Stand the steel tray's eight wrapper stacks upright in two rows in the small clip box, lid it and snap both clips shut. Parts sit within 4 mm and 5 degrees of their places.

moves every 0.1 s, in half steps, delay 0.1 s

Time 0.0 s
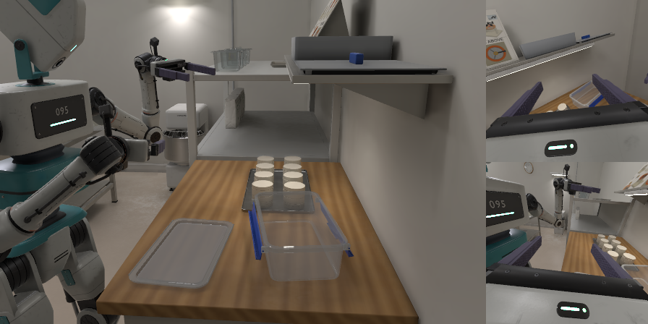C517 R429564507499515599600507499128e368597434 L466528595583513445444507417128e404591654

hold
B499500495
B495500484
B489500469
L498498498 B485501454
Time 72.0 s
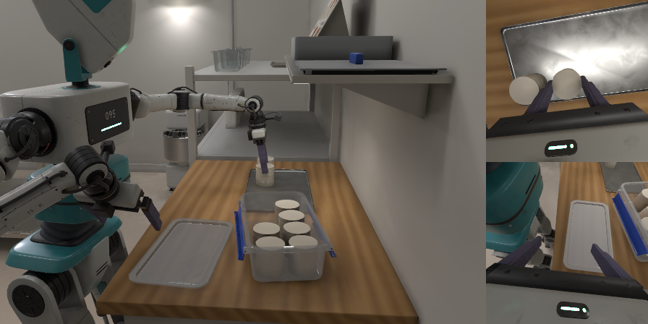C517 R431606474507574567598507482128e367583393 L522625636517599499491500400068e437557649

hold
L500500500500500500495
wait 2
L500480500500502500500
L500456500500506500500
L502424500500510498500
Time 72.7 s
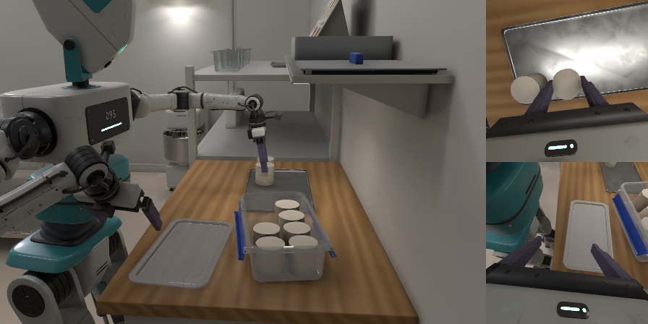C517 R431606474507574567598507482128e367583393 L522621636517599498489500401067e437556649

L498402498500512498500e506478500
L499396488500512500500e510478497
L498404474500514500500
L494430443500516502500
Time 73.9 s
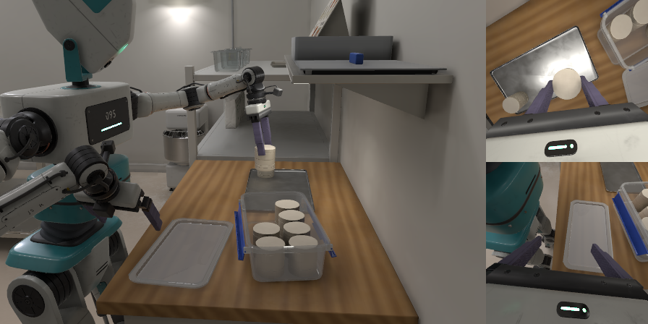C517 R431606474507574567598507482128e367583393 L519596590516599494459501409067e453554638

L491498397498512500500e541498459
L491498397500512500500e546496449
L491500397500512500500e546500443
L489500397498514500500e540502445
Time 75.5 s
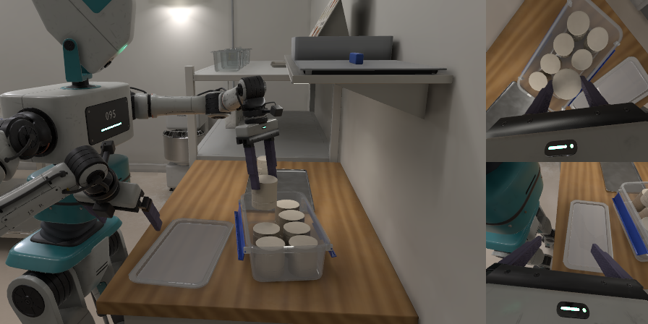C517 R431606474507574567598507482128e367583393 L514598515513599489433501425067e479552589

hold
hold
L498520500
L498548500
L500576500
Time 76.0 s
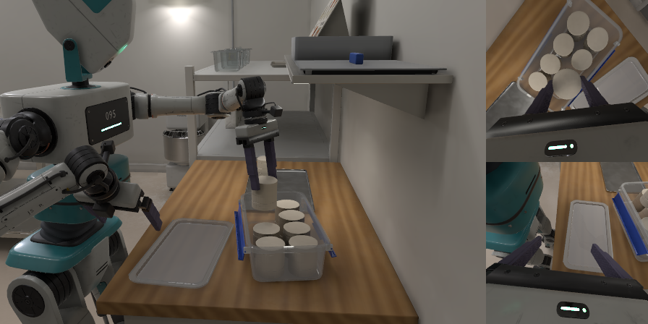C517 R431606474507574567598507482128e367583393 L514601515513599489433501426067e479555590

L500592500
L498586502
L498566502498502500500
L498544500
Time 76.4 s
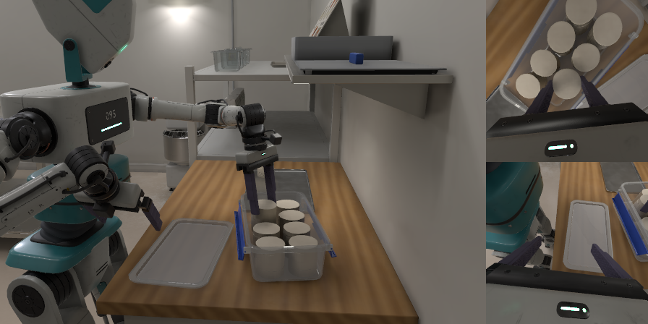C517 R431606474507574567598507482128e367583393 L514620515513599489433500426067e477564592

L498532500500500500512
L500516500
hold
hold
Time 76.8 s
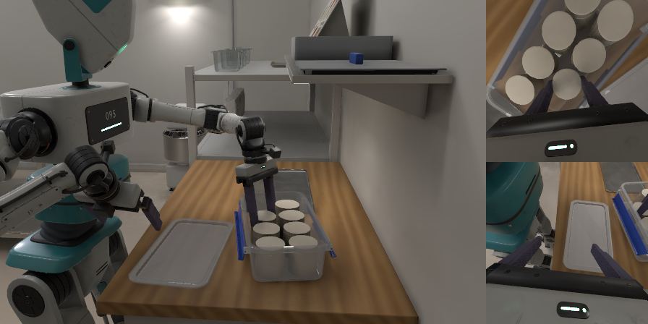C517 R431606474507574567598507482128e367583393 L514625515513598489433500426073e477566592

hold
hold
L498478500
L500452500
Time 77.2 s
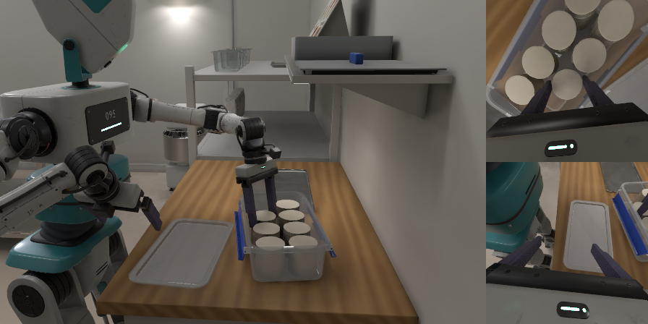C517 R431606474507574567598507482128e367583393 L514625515513599489433500426079e477565592

L500424504500496500500
L501412514500492500500
L505428548500488500500
L508456583500486500510
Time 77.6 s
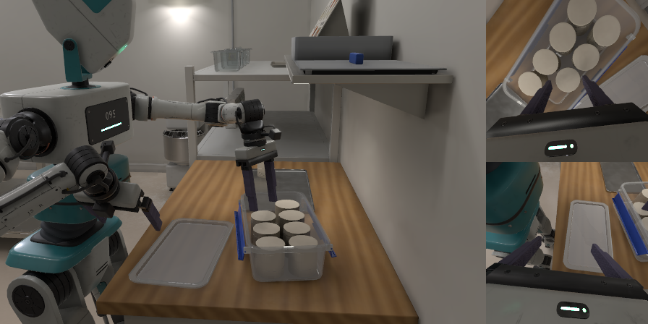C517 R431606474507574567598507482128e367583393 L514609517514598489436500423079e478558595

L511484601500484502500
L511498605500486502500
L509504607502486500500
L509504607502486500500
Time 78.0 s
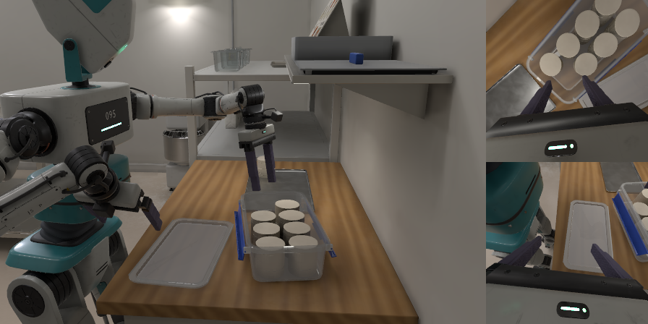C517 R431606474507574567598507482128e367583393 L516605540515598490445500417087e472558613

L511504607500486500500
L511506607500486502500
L511506607502484502500
L511504607502484500500
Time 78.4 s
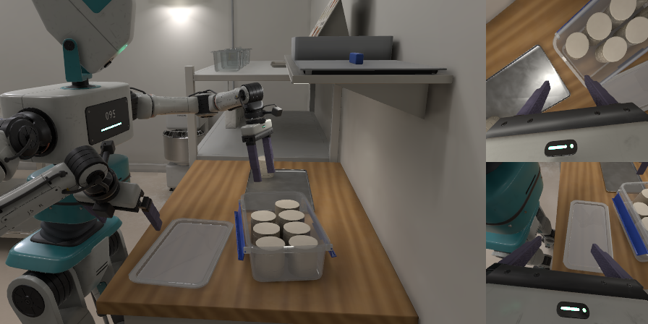C517 R431606474507574567598507482128e367583393 L517606563516598492455500411089e462558629

L511504607500486500500
L511504607500486500500
L511504607502486500500
L509506607502486500500
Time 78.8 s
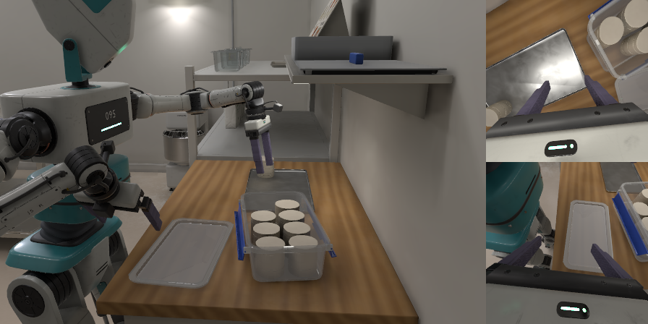C517 R431606474507574567598507482128e367583393 L519607587517598494465500406089e451557640

L509506605500486500500
L511504607500484500500
L511504607502484500500
L511504607502486500500
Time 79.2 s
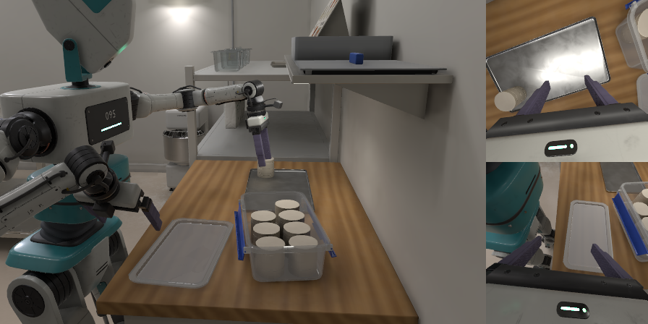C517 R431606474507574567598507482128e367583393 L521608611517598495476500403089e442555647

L511504607500486500500
L511504607500486500500
L511504607502486498500
L511504607502484498500
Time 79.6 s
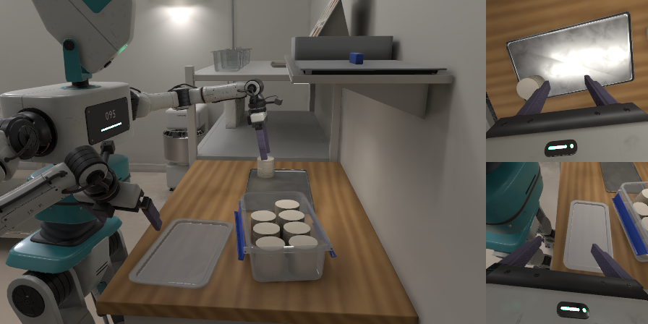C517 R431606474507574567598507482128e367583393 L522609635517599497486499401089e438554649

L511504605502484500500
L509504599502486500500
L509504579502490498500e508492499
L506502555502494498500
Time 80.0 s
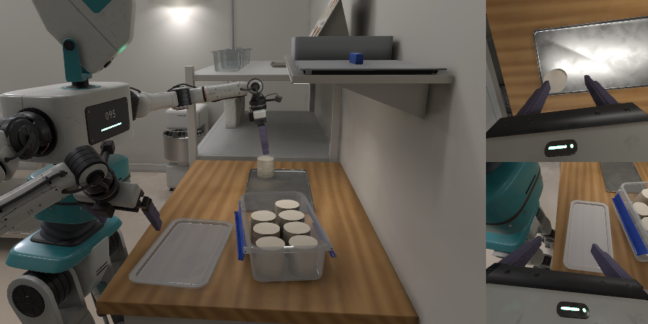C517 R431606474507574567598507482128e367583393 L524610657517599499497500400089e439554649

L502500526502496500500
L501500508
hold
hold
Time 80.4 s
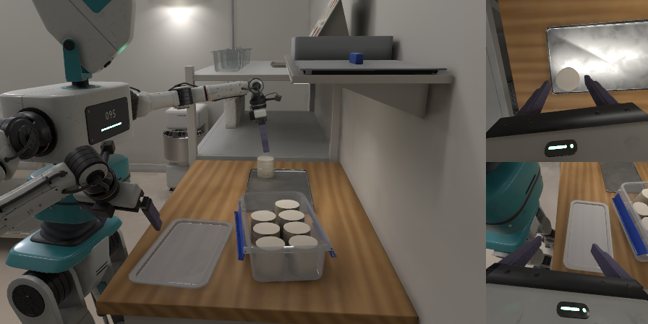C517 R431606474507574567598507482128e367583393 L524611662517599500499500400089e440554648

L500500498
hold
hold
L500516500
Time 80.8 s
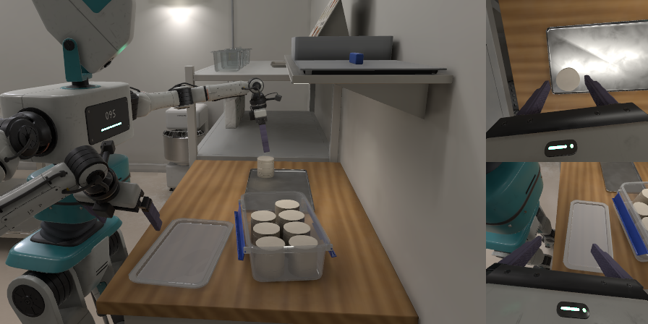C517 R431606474507574567598507482128e367583393 L524610662517599500499500400089e440554648

L500536500
L500552500
L500558500
L500550498
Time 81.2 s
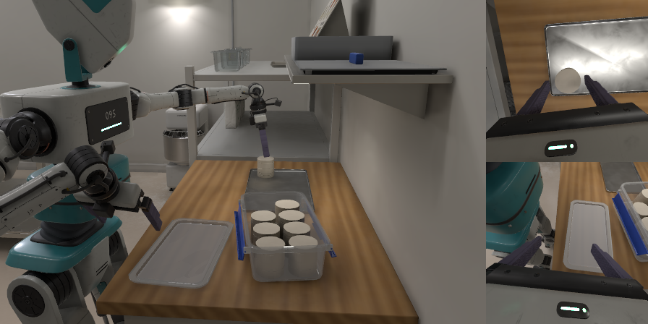C517 R431606474507574567598507482128e367583393 L524619662517599500499500400089e439556648

L502534500
L500516500
L500506500
L500500500
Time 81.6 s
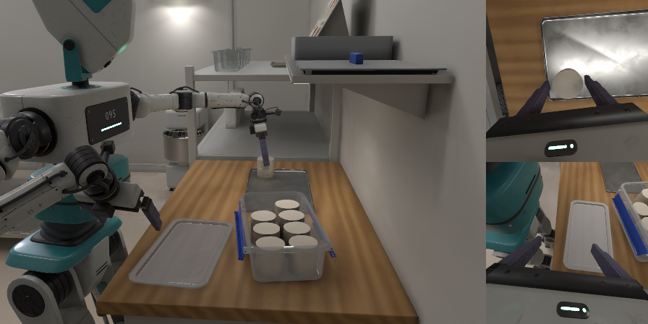C517 R431606474507574567598507482128e367583393 L524625662517599500499500400089e439557648

L500500500500500500476
hold
hold
hold
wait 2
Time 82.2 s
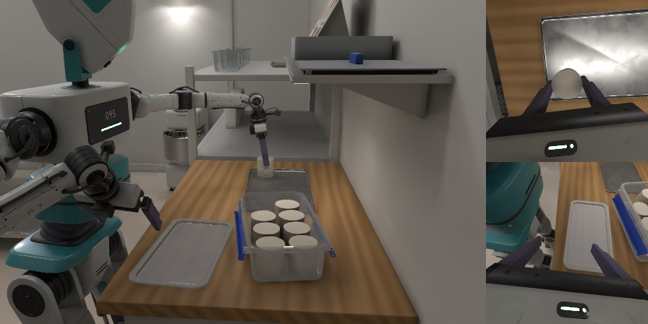C517 R431606474507574567598507482128e367583393 L524625662517599500499500400069e439557648

hold
L500500500
L500500500500500500495
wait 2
L500480500500502500500
L500454500500506500500
L502420498500510498500
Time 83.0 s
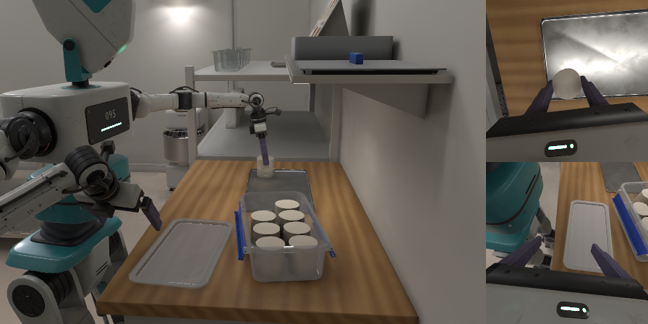C517 R431606474507574567598507482128e367583393 L524623662517599500498500400068e439556648

L500398496500514498500
L497392484500516500500
L494404468500518502500
L492434435500518500500
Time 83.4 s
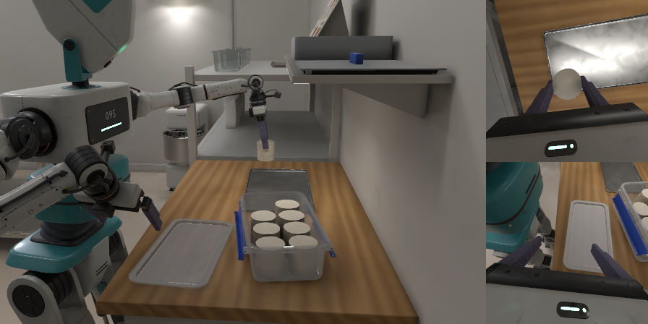C517 R431606474507574567598507482128e367583393 L524602660518598498487500401067e441552648

L490464407500516500500
L487486395500514502500
L487498393498514502500
L487502393498514500500
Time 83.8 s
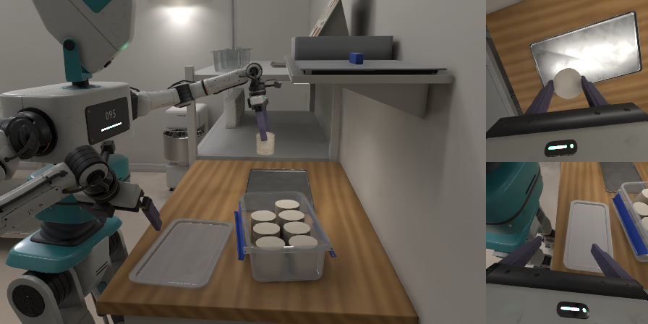C517 R431606474507574567598507482128e367583393 L523595640517599497475501403067e440552648

L487502391498514500500
L487500391498514500500
L489500391498514502500e525498486
L487500393498516502500
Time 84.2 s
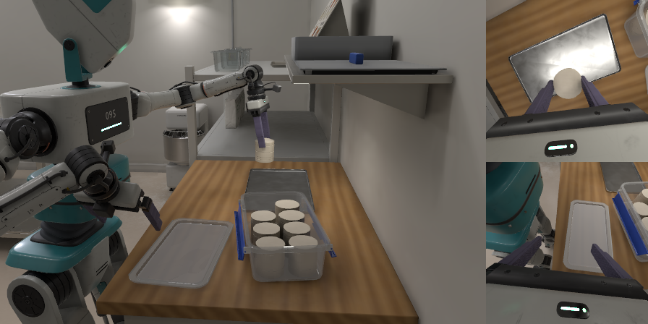C517 R431606474507574567598507482128e367583393 L520596616517598495465501406067e444552646

L487498393498516500500
L487500393498514500500
L487500393500514500500
L487500393500514500500
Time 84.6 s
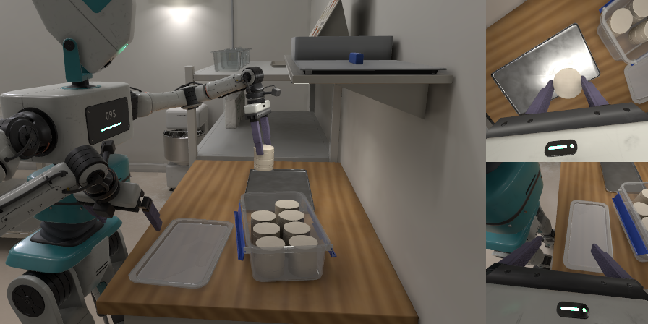C517 R431606474507574567598507482128e367583393 L518597592516599493455500411067e452553639

L487498393498514500500
L487498393498514500500
L489500393500514500500
L489500393500516500500
